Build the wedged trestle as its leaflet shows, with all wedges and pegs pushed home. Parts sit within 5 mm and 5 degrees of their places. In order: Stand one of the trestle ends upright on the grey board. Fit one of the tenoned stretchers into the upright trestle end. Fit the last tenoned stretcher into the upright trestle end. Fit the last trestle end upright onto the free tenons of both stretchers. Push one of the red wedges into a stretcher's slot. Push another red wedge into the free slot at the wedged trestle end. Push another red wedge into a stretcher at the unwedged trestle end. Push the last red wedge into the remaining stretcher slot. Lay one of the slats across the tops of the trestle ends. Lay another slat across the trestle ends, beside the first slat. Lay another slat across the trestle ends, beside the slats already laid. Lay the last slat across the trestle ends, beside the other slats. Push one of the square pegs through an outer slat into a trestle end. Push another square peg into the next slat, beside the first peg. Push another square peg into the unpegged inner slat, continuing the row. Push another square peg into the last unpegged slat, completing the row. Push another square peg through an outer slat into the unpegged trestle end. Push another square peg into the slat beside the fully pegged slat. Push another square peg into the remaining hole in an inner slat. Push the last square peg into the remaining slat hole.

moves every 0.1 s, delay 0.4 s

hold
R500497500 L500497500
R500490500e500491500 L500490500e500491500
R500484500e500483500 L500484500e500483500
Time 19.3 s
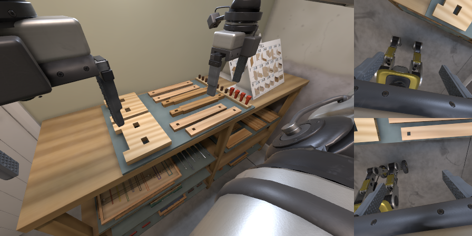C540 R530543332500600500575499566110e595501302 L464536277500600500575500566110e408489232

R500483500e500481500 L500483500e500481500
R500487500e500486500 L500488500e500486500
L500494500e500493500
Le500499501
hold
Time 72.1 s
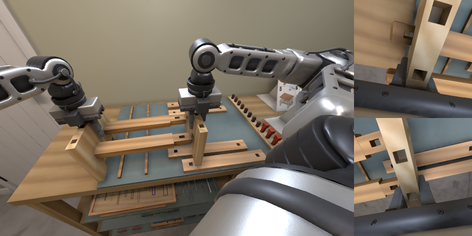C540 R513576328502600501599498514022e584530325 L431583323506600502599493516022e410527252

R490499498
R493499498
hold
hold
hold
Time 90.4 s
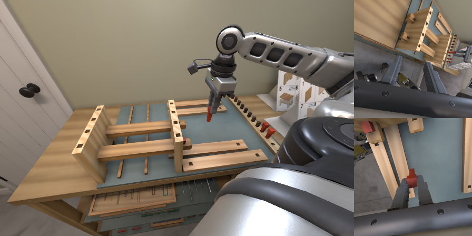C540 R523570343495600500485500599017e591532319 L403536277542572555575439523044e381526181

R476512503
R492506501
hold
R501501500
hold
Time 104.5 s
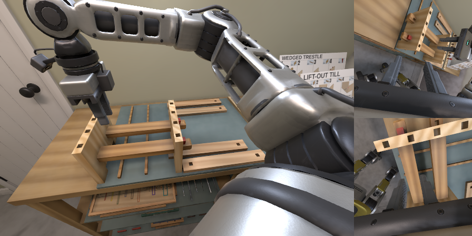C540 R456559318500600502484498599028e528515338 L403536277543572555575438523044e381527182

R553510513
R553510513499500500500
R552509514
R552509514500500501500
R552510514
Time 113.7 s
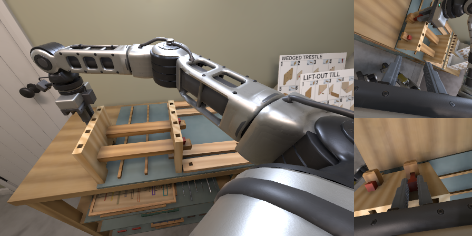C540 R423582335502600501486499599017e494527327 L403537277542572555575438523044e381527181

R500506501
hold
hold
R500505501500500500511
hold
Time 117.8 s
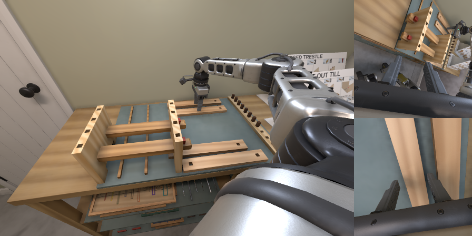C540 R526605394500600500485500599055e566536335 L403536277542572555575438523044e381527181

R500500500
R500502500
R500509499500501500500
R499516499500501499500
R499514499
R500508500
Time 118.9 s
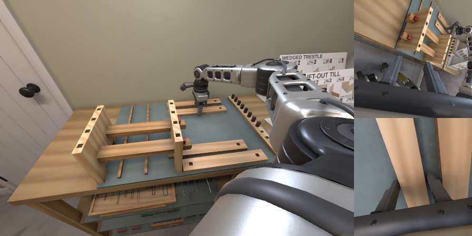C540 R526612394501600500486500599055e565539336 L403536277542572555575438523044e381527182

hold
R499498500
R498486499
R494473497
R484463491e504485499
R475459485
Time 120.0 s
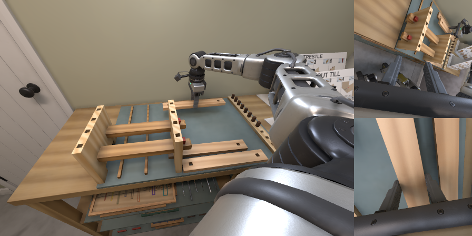C540 R518595389501600501486499599045e566534335 L403536277542572555575438523044e381527182

R462469476e480487505
R461471475e478484504
R461473474
R461474472
R461476471
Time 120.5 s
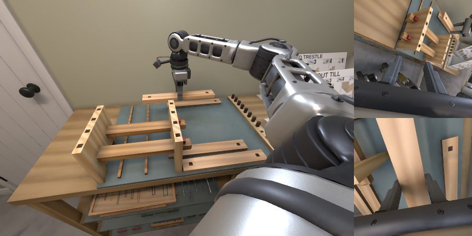C540 R497577377501600500486500599045e559529338 L403536277542572555575438523044e381527181

R461480469
R461484467
R462495467e470492499
R465506471
R479508482
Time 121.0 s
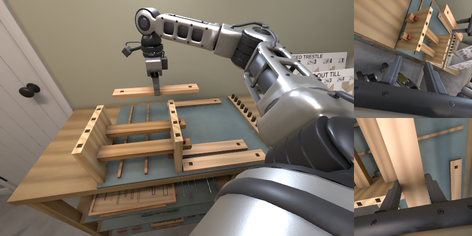C540 R474562360501600500486500599045e542520340 L403536277542572555575438523044e381527182

R493505494
hold
hold
hold
hold
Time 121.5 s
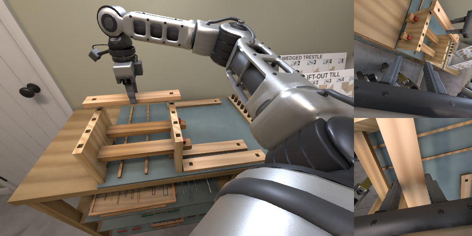C540 R460563348501600500486500599045e531519339 L403536277542572555575438523044e381527181

R500510500
R501519500
R501517499
R500508500500500500510
R500502500500500500507
hold
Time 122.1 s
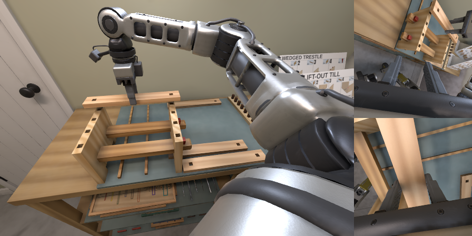C540 R460565348500600500486500599045e531520339 L403536277542572555575438523044e381527181

hold
hold
hold
hold
R500496500
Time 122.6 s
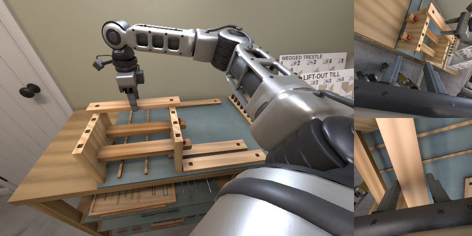C540 R460569348500600500486500599052e531522340 L403536277542572555575438523044e381527181

R500493500
R500490499
R502489499
R508488497
R515487494
R523489491
R529493488e529496499
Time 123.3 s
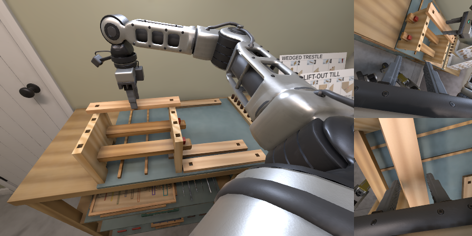C540 R460566348500600500486500599052e531521340 L403536277542572555575438523044e381527181

R537497486
R543500484
R548505483
R549509484
R549515486
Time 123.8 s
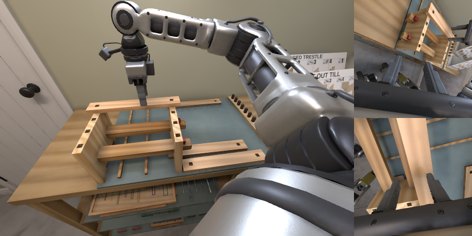C540 R474561342500600501486499599052e545519339 L403536277543572555575438523044e381527181

R548521489
R544528492
R540534495
R537538496499501500500
R534541496
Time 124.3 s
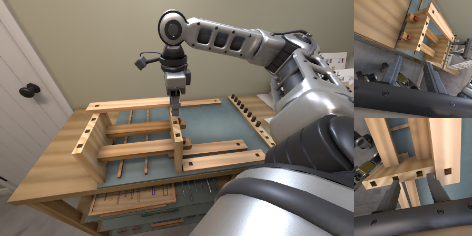C540 R500567335500600501486499599052e571526333 L403536277543572555575438523044e381527182

R531543497
R529544498
R524547498
R519546498
R511530499
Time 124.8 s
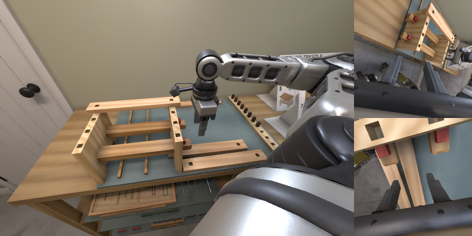C540 R520588332500600500487500599052e591533318 L403536277542572555575438523044e381527182

R504511500500501500500
R500502500
hold
hold
hold
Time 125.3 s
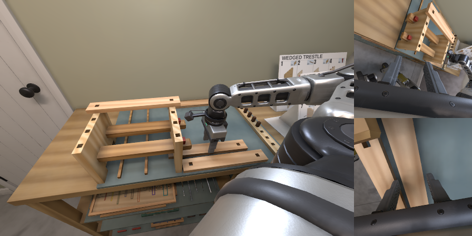C540 R528606331500600500487500599052e596534313 L403536277542572555575438523044e381527181

R499503500
R499507500501500500500
R500510500
R500510500
R500508500
R500505500
hold
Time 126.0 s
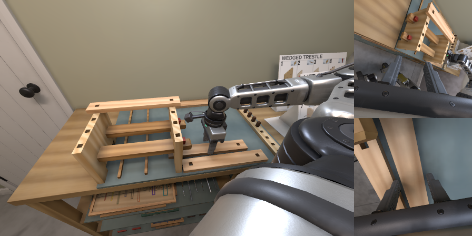C540 R528608331500600500488500599052e595534313 L403536277542572555575438523044e381527181

hold
R500500500500500500481
hold
hold
hold
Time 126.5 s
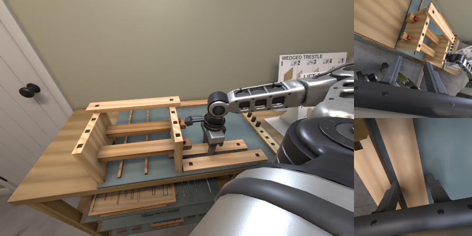C540 R528611331500600501488499599052e595534314 L403536277542572555575438523044e381527181

hold
R500498500
R502496501
R510496502e509502489 Le499500500
R519498502
R521499502
R519500502
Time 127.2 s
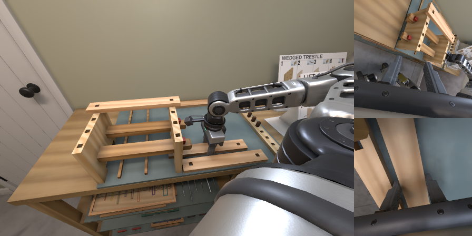C540 R528611331500600501488499599045e595534314 L403536277542572555575438523044e381527181

R516499502
R514497502
R511492502
R508488501
R507487501
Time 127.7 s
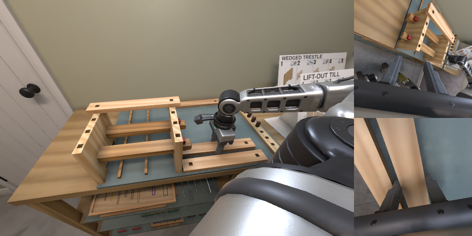C540 R538611333500600500487500599045e602534305 L403537277542572555575438523044e381527181

R510487501
R513485502
R515483502
R516479502
R514474503500499500500
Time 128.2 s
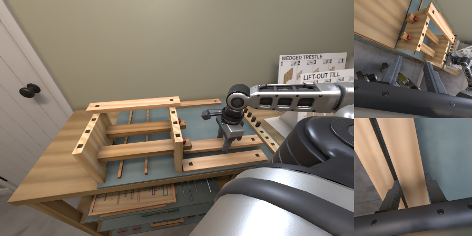C540 R544605334500600501487499599045e605534298 L403537277542572555575438523044e381527181

R509468503
R503462503500499500500e501504498
R496459503500498500500e497504508
R489458503e494502517
R480460502499498500500e489500527
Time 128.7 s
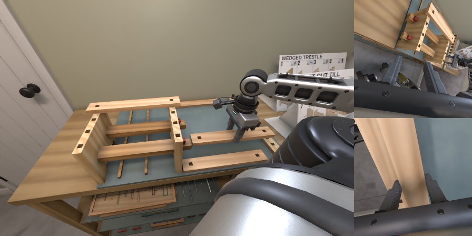C540 R551592335500600501487499599045e608534290 L403536277542572555575438523044e381527182

R472463501
R469473500500498500500
R470484499
R470492498
R468496498
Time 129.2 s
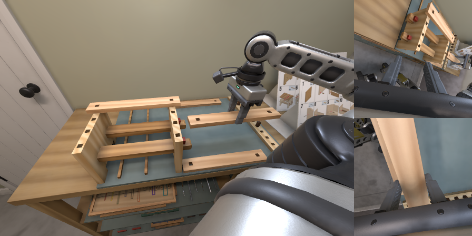C540 R543570336500600500483500599045e603534301 L403536277542572555575438523044e381527182

R462497498500501500500
R456496497
R451495497500501500500
R448493498500501500500
R447491498500501500500
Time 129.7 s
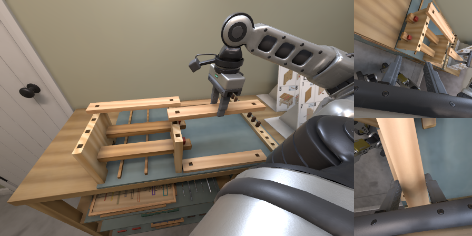C540 R528565335500600500483500598045e595532314 L403537277542572555575439523044e381527181

R448491498500501500500e449490525
R448491498501501501500
R447491498501501501500
R447492498
R448496498e452488506
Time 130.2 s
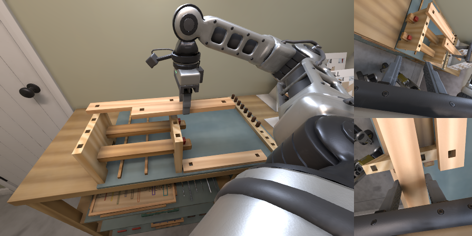C540 R500562334501600500485500599045e572529332 L403537277542572555575439523044e381527181

R450505498e456486501
R456513499e463495500
R474512500e479502500
R492507500e494502500
hold
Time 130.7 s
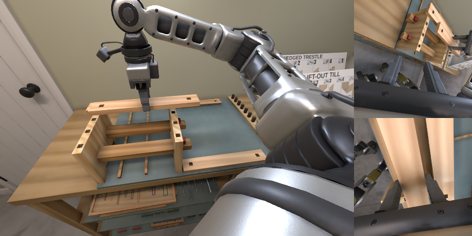C540 R472559333501600500486500599045e543523340 L403536277542572555575439523044e381527182

hold
hold
hold
R501510499500499500500
R501519499
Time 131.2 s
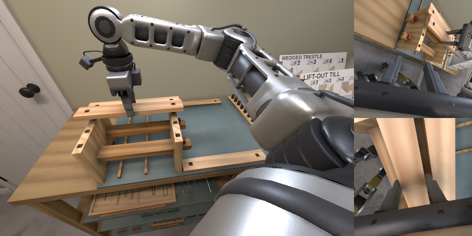C540 R462563332500600501486499599045e533522340 L403536277542572555575438523044e381527182

R501517499
R500508500500500500510
R500502500500500500507
hold
hold
R500500500501500500500
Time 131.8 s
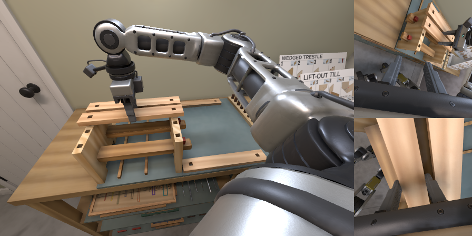C540 R463569332500600501485499599045e533525340 L403536277542572555575438523044e381527181

R500496500508500501500
R500492501514500502500
R499493504513500502500
R498496508508500501500
R499499508504500500500
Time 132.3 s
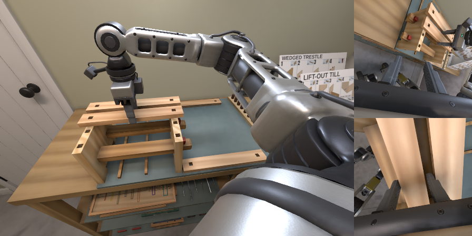C540 R463569332500600502485498599052e533525340 L403536277542572555575438523044e381527182

R499500506
hold
hold
hold
R503490498
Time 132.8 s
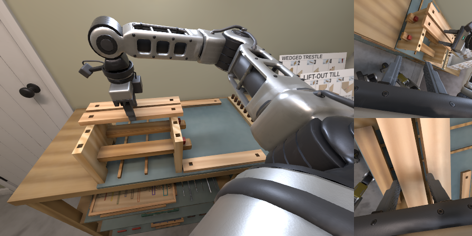C540 R462567335498598519485481597052e533523340 L403536277542572555575438523044e381527182

R508481496499500500500
R524479495498500500500
R540484494497500500500e537494498
R550493494496500500500
R552500494496500499500
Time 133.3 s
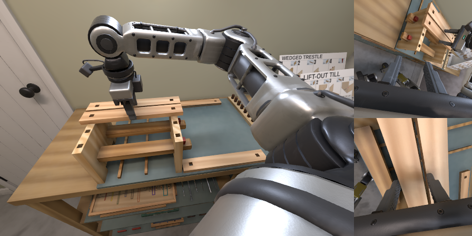C540 R463564335497598519485481597052e534521340 L403536277542572555575438523044e381527181

R551505494495500499500
R551508493495500499500
R551512493495500499500
R550515493495500499500
R547521493494500498500
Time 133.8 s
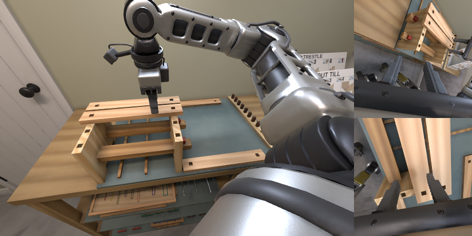C540 R486559332498599513485486598052e559522337 L403536277543572555575438523044e381527182

R543527492494500498503
R540532492494500499500
R538535492494500499500
R535537491495500499500
R533538491497500499500
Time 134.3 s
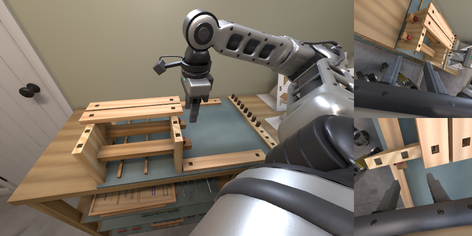C540 R510566328499600505485495599052e581529327 L403536277543572555575438523044e381527182

R531539490e524503463 Le500499500
R529541489501500500500e520501465
R525543488503500500500e516498468 Le500500500
R520541488504500500500e511495475 Le500499500
R511526493504500501500
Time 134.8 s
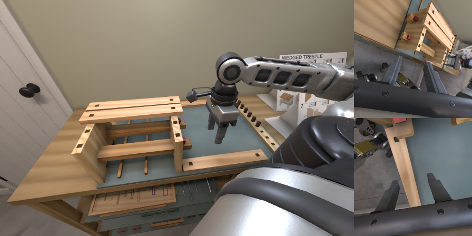C540 R530585324501600495485505599055e600533307 L403536277543572555575438523044e381527182

R503511498
hold
hold
hold
R500508499500501499500
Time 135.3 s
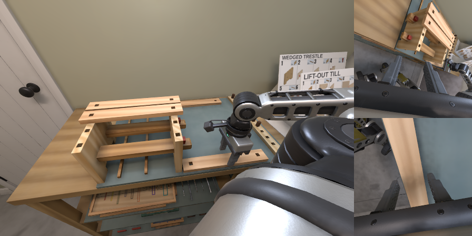C540 R542606318500600500485500599055e607532293 L403536277542572555575438523044e381526182

R500515499
R500513499499501500500
R500506500
R500502500
hold
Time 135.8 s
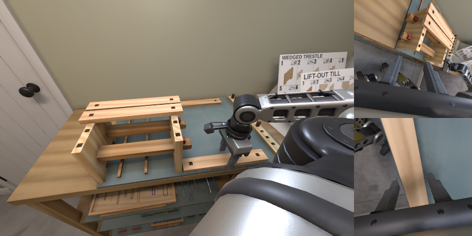C540 R542607318500600500485500599055e607532294 L403536277542572555575438523044e381526182

hold
R500500500500500500478
hold
hold
hold
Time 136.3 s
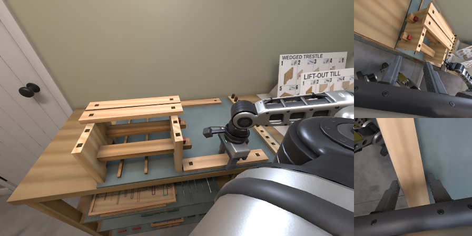C540 R542611318500600499486501599055e606531296 L403536277542572555575438523044e381526181

hold
R500498500
R501494500
R507488501
R513482502
R516479502e509500473
R515478502e507503474
R515480503e506500477
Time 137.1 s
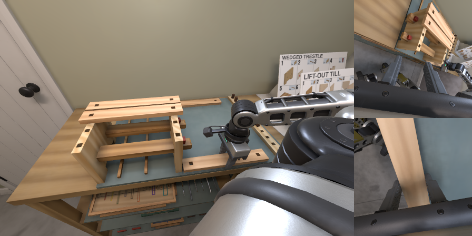C540 R542610318500600499486501599045e606531295 L403536277542572555575438523044e381526181

R514481503
R511476504500498501500
R507470505500496502500
R500463506499494503500e500504499 Le500501500
R492459507498492503500e498506511 Le500501499
